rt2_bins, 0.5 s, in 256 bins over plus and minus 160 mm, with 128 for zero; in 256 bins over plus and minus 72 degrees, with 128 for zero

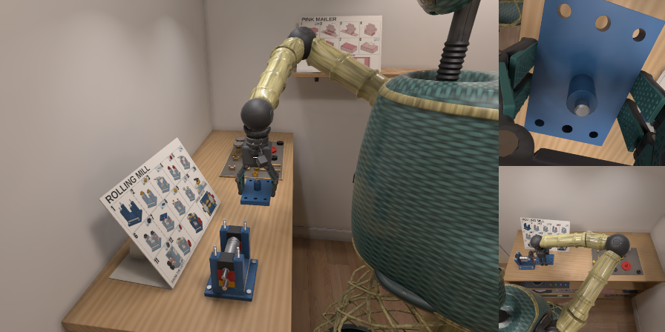R 451 134 179, 0 -1 -100, 90 44 0, 84. Base. Camera 43 771 624, 51 -74 -44, -83 -56 -1

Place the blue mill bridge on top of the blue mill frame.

0 80 230 137 128 128 127 88 128 128 128
